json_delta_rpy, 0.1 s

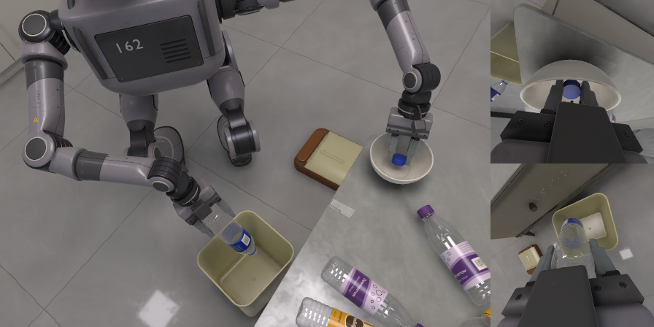R 497 65 500, 24 37 -90, 43 -87 -25, 61. L 437 550 516, 39 -18 -90, 52 85 6, 32. Camera 883 156 1346, -54 0 -84, 18 98 -11

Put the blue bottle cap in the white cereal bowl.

{"right": {"grip": 0.60}, "left": {"position": {"x": 0.2, "y": -0.4, "z": -0.3}, "grip": 0.50}}
